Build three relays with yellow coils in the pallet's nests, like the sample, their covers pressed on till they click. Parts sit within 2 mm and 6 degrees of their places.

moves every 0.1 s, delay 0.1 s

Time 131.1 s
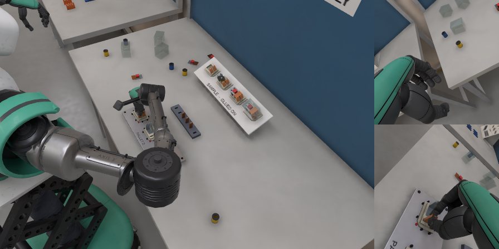C551 R458699426497600505452494587000t515539624i516554625m506545563r490543556l478541551e486633322 L351666511500600501418501443039t515480624i521426625m504426625r488425622l472423609e266621444

R500503500
hold
hold
hold
R500502500
R500503500
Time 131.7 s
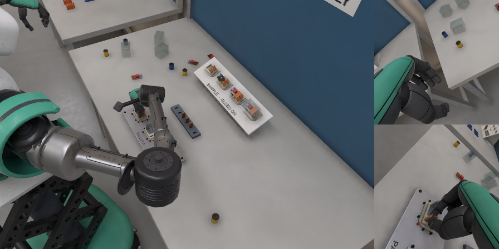C551 R458700426497600505452494587000t515539624i516554625m506545563r490543556l478541551e486633323 L351666511500600501418501443039t515480624i521426625m504426625r488425622l472423609e266621444

R499503499
R499502500t501507498i501493498
Rt500502499i500498499
R500501500t500499500i500501500
Rt500498500i500501500
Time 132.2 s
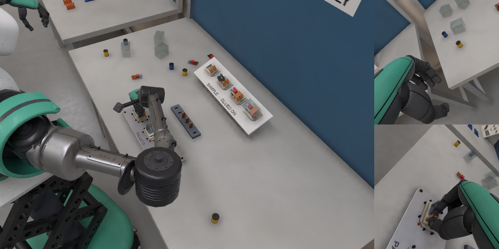C551 R458701426497600505452494587000t515538624i516555625m506545563r490543556l478541551e486634323 L351666511500600501418501443039t515480624i521426625m504426625r488425622l472423609e266621444

Ri500502500
Rt501498500i500503500
Rt500498500
Rt500498500i499503500m500500502r500499502l500500502
Ri499503500r500498503
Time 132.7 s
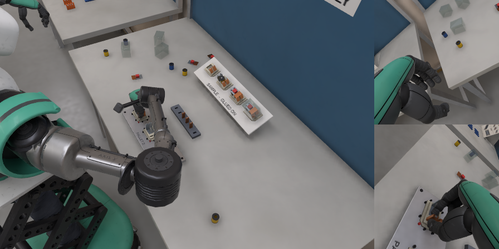C551 R458701426497600505452494587002t515535624i516559625m506545564r490542557l478541552e486634323 L351666511500600501418501443039t515480624i521426625m504426625r488425622l472423609e266621444

Rt500499500m500499507r500497504l501498505
R500497500m500499504r500499505l500499503
R502485500l500500503
R506472500t500499501m500500502r500501503l500500502
R522473503499499500500m500501503r500500502
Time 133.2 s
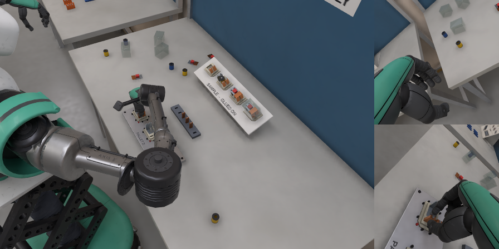C551 R459694426497600505452494587004t515533624i516561625m507544570r490541563l478540557e486633322 L351666511500600501418501443039t515480624i521426625m504426625r488425622l472423609e266621444

R539482505498499499500t500499500m500500505r500499503l501499503e501494504
R552493507497499499500r500500502e503495509
R556499507498499499500r500500502e504496514
R558503506498499499500
R557502505498499498500t500501500
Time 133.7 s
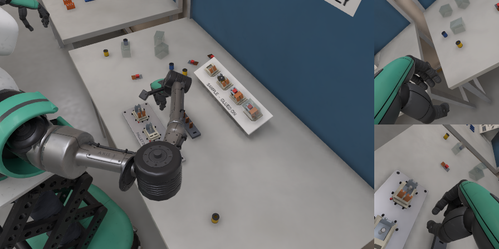C551 R483691429498600501450498587004t515533624i516561625m507544574r490540566l479539560e487631326 L351666511500600501418501443039t515480624i521426625m504426625r488425622l472423609e266621444

R547507503
R535512501499499499500
R520515500
R508513500
R501508499
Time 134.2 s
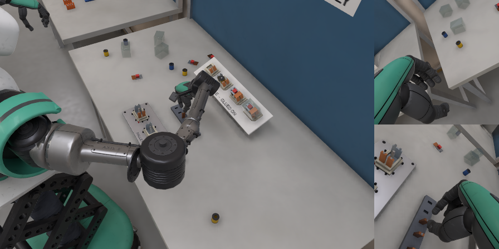C551 R499697430499600500449500586003t515534624i516561625m507544574r490540566l479539560e489633332 L351666511500600501418501443039t515480624i521426625m504426625r488425622l472423609e266621444

hold
hold
R500500500
hold
R500503501
R500508502500501500500
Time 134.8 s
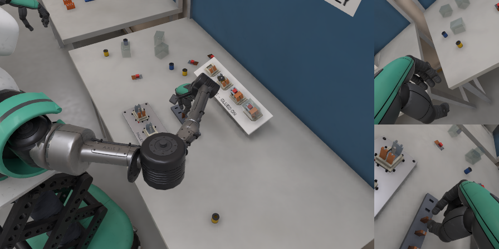C551 R499698430500600500449500586003t515534624i516561625m507544574r490540566l479539560e489633332 L351666511500600501418501443039t515480624i521426625m504426625r488425622l472423609e266621444

R499513502
R499515501
R499512499
R500506499
hold
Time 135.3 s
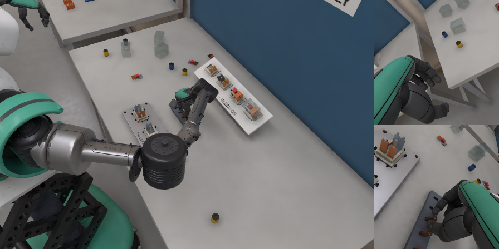C551 R498704430500600500450500586003t515534624i516561625m507544574r490540566l479539560e489635333 L351666511500600501418501443039t515480624i521426625m504426625r488425622l472423609e266621444

hold
Rt500503500i501496500
hold
Rt500503500i501496500
Rt500501500
Rt500505499i500494498m500500499r500500498l500500498
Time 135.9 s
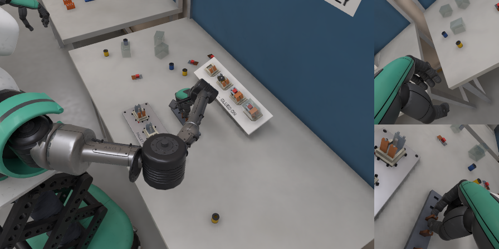C551 R498704430500600500450500586000t515537624i517556625m507544574r490540566l479539560e489635333 L351666511500600501418501443039t515480624i521426625m504426625r488425622l472423609e266621444

Rt500499500i499500500m500500501r500499500l500500499
Rt500503499i500496499m499500500r500500499
Rt500507498i501493498m500500497r500500498l500500498
Rt501510497i502490496r500500497l501500497
Rm500500497r500500497
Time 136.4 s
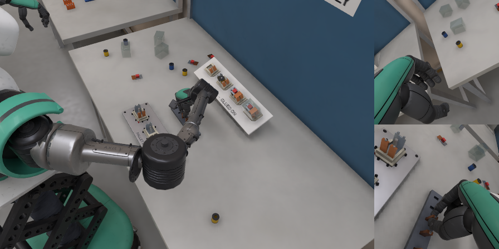C551 R498704430500600500450500587000t515538624i517554625m506544571r490540563l479539557e489635333 L351666511500600501418501443039t515480624i521426625m504426625r488425622l472423609e266621444

Rt501509497m500500497r500500497l501501498
Rm500500497r500500497l501501498
Rm500500497r500500497l500500498
Rm500500497r500500497l500500498
R500497500
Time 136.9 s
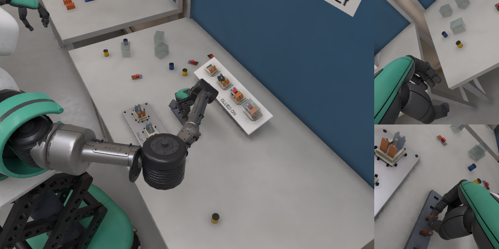C551 R498704430500600500450500587000t515538624i517554624m506544567r490540559l479540553e489635333 L351666511500600501418501443039t515480624i521426625m504426625r488425622l472423609e266621444

R500492501t501509497m500500497r500501498l500501498
R500487500e500493500
R500484500
R500486499m500501498r500501499l500501499
hold
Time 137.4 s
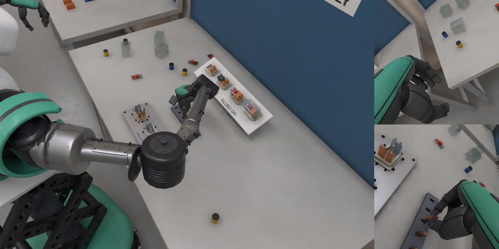C551 R498698430500600500450500587000t515538624i517554624m506545563r490541557l478541551e489633333 L351666511500600501418501443039t515480624i521426625m504426625r488425622l472423609e266620444

hold
Rt502509497r499501499
hold
R499498500
R498488498
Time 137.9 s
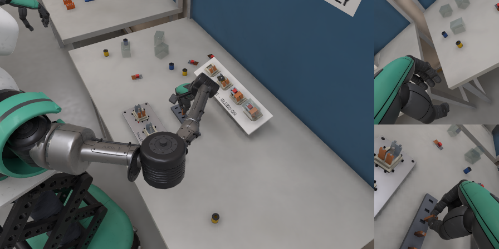C551 R498697430500600500450500587000t516538624i517554624m506545563r490542556l478542551e489633332 L351666511500600501418501443039t515480624i521426625m504426625r488425622l472423609e266620444

R496478495
R486477484501502500500
R475483473501503500500
R467488465501504499500
R465490463502503500500
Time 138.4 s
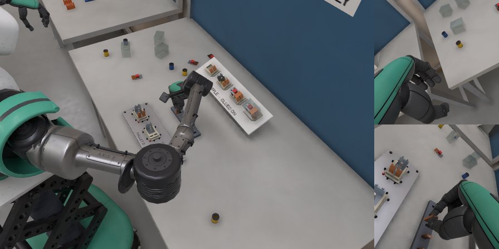C551 R490689421501600501453499588000t516538624i517554624m506545563r490542556l478542551e485632319 L351666511500600501418501443039t515480624i521426625m504426625r488425622l472423609e265620444

R464493462502503500500
R466497464501503500500
R472509473501503500500
R481521484
R490524494
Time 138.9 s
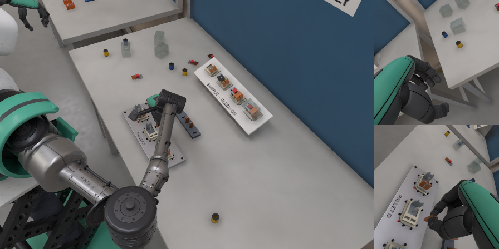C551 R474692405502600504457497590000t516538624i517554624m506545563r490542556l478542551e474636300 L351666511501600501418501443039t515480624i521426625m504426625r488425622l472423609e265620444

R496519500
R499513502500500501500
R499509501
R500504500
R500502500
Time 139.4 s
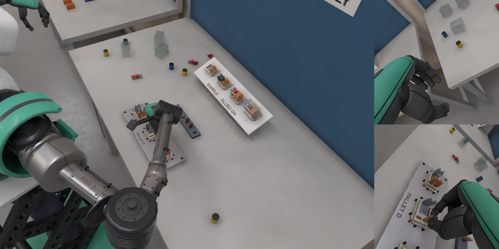C551 R474697406501600504457496590000t516538624i517554624m506545563r490542556l478542551e475636301 L351666511500600501418501443039t515480624i521426625m504426625r488425622l472423609e265620444

hold
hold
hold
R500500501501497499500
R499500502501495499500
R499500502501495500500
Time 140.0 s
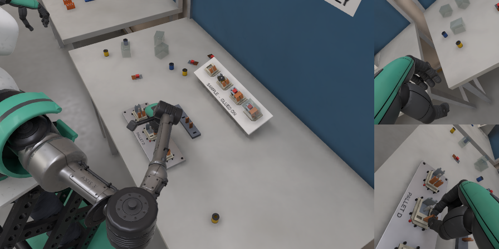C551 R474697406501600505454496589000t516538624i517554624m506545563r490542556l478542551e475636302 L351666511500600501418501443039t515480624i521426625m504426625r488425622l472423609e265620444

R500500501500497500500
R501501500
R500502500
R500503500
R500503500
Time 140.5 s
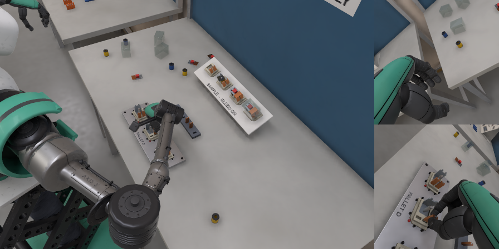C551 R474698407501600505452496588000t516538624i517554624m506545563r490542556l478542551e476636303 L351666511500600501418501443039t515480624i521426625m504426625r488425622l472423609e265620444

R500502500
hold
hold
R500498499499499500500
R500495499
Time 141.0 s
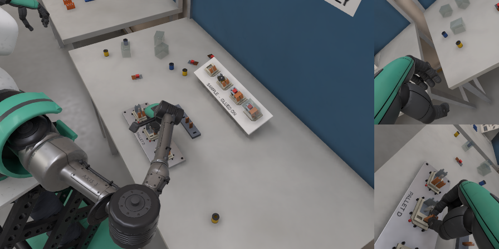C551 R474699407501600505452496588000t516539623i517554624m506545563r490542556l478542551e476636303 L351666511500600501418501443039t515480624i521426625m504426625r488425622l472423609e265620444

R500494500499499500500
R500497500499500501500
R500499500
hold
hold
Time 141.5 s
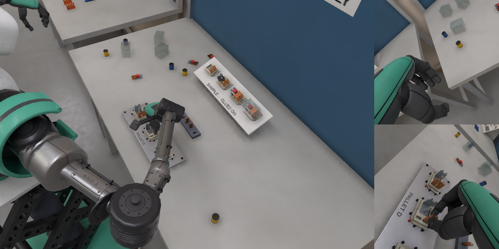C551 R474697406500600503451497587000t516539623i517554624m506545563r490542556l478542551e476636303 L351666511500600501418501443039t515480624i521426625m504426625r488425622l472423609e266620444

R501501500500501500500
R501502500500502500500
R501503500
R500504500500501500500
R499504500
R499504501
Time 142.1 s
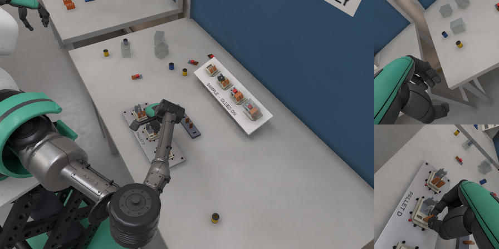C551 R474699406500600503453497588000t516539623i517554624m506545563r490542556l478542551e476636303 L351666511500600501418501443039t515480624i521426625m504426625r488425622l472423609e265620444

hold
R500501500
Rt503510497i501492498r500501499
hold
hold
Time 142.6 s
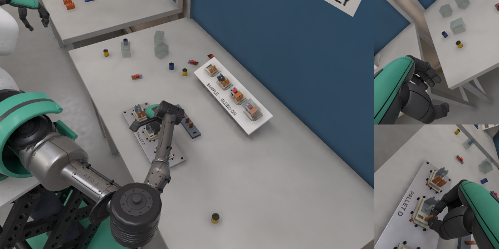C551 R474700407500600503453497588000t516539623i517555625m506545563r490543556l478542551e476636303 L351666511500600501418501443039t515480624i521426625m504426625r488425622l472423609e265620444

R500501500
R500503500t501507498i501493497
R500503500t501505498i501494497
R501502500t500504499i500496499
Rt500502500i500499500
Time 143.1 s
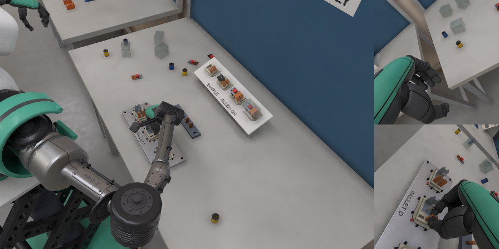C551 R474700407500600503453497588000t516539624i517555625m506545563r490543556l478542551e477636303 L351666511500600501418501443039t515480624i521426625m504426625r488425622l472423609e265620444

Rt501500500i500500501
Rt500499500i500501500
Rt500498500i500501500
Rt500497499i500502499
Rt500497500i500503500
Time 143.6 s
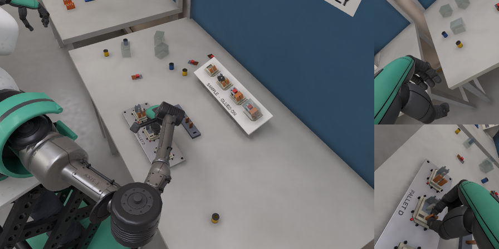C551 R474701407500600503453497588000t516536624i516556626m506545563r490543556l478542551e477636304 L351666511500600501418501443039t515480624i521426625m504426625r488425622l472423609e266620444

Ri500504500m500500502r500499501l500499501
Rt500499500
hold
R500498499i499502500
R501487500i499502500
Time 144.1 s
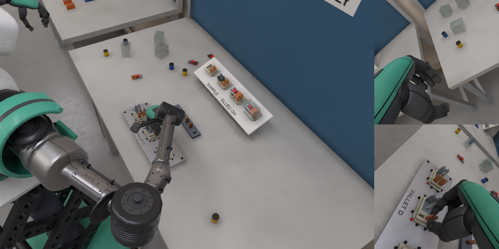C551 R474701407500600503453497588003t516535624i516560625m506545565r490542557l478541552e477636303 L351666511500600501418501443039t515480624i521426625m504426625r488425622l472423609e266620444

R504476503
R515474510499499500500m500500502r500500503l501499502
R527481518t499498501m500499510r500498509l501498508
R537490525498498500500t499502500i500496499m500499508l501499507e519491532
R542497529498497500500t499499501i500499500m500499506e520490538
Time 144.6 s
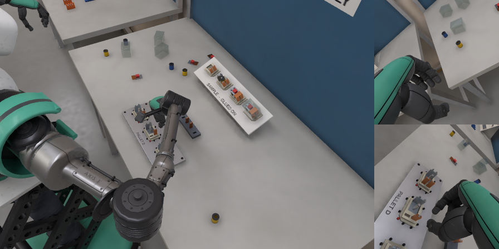C551 R481691411500600502452498588004t516534624i516561625m507544571r490540563l479539557e481634310 L351666511500600501418501443039t515480624i521426625m504426625r488425622l472423609e265620444

R544499529t500503499i501496499e518490541
R542502526498498500500t500499500i500501500
R532506520
R519514512t499498501i499502501
R509515504
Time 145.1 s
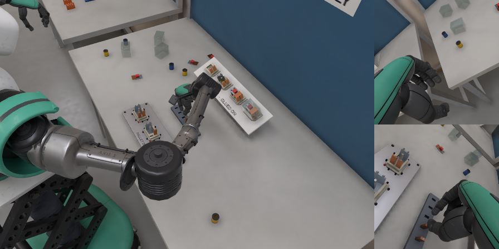C551 R501694424499600499449500586002t515534624i516560625m507543574r490540566l479539559e488632328 L351666512500600501418501443039t515480624i521426625m504426625r488425622l472423609e265620444

R504511501
R501506500
hold
hold
R500500499500499500500
hold
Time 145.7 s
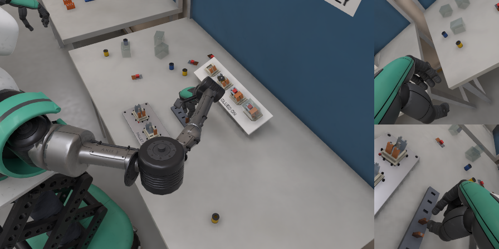C551 R502697425500600500449500586003t515533625i515560626m507543574r490540566l479539559e488633329 L351666511500600501418501443039t515480624i521426625m504426625r488425622l472423609e265620444

hold
hold
R499506498
R499512497500501500500
R499516496
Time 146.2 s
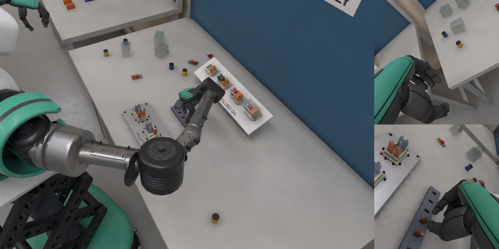C551 R502699424500600499449500586003t515533625i515560626m507543574r490540566l479539559e488633329 L351666511500600501418501443039t515480624i521426625m504426625r488425622l472423609e266620444

R500515498
R500510499
hold
hold
Rt500504500i500496500
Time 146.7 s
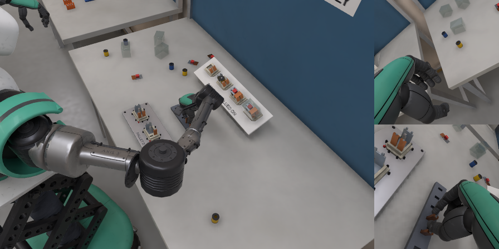C551 R502704423500600500449500586003t515533625i515560626m507543574r490540566l479539559e488635329 L351666511500600501418501443039t515480624i521426625m504426625r488425622l472423609e266620444

Rt501504499i501496499
R500499500t501509497i502492497m500500498r500501498l500500499
Rt500502499i500498499m499500500r500500501l500500501
Rt500504499i500495499r500500499l500500499
Rt500508498i501491498m500500497r500500497l500500497
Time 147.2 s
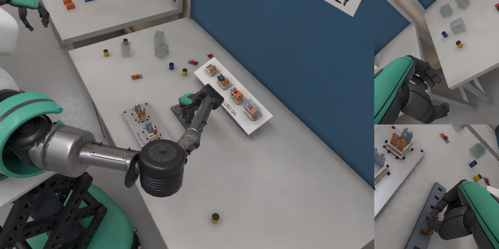C551 R502703423500600500449500586000t515538624i516555625m506543573r490540565l478539559e488635329 L351666511500600501418501443039t515480624i521426625m504426625r488425622l472423609e266620444

Rt501510497i502490497r500500497l501500497
Rr500500497l501501497
R500500500t501510497i501490496m500500497r500500497l501501498
Rm500500497l500500498
R500499500m500500497r500500497l500500498
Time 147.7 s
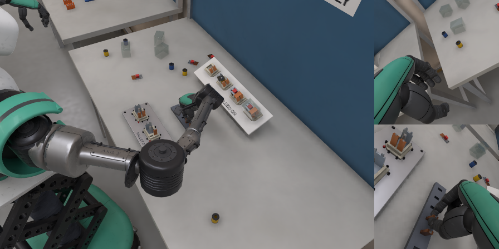C551 R502703423500600500449500586000t515539624i516554625m506543568r490540560l479540554e488635329 L351666511500600501418501443039t515480624i521426625m504426625r488425622l472423609e265620444

R500495500i501491497m500500497l500500498
R500490500
R500486499t501508497i501492497m500500497r500501498l500501498
R500484499t501507498i501493497
R499489499t501506498m500501498r500501499
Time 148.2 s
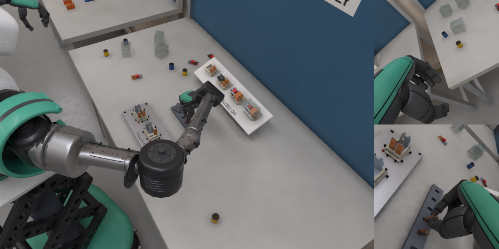C551 R502699423500600500449500586000t515539624i516554625m506544564r490541557l478541552e488634328 L351666511500600501418501443039t515480624i521426625m504426625r488425622l472423609e266620444

Rt501505498i501494498r500502499
Rt501507498i501493498
Rt501509497i501491497
Ri502490496l500501500
R498492499e499494497
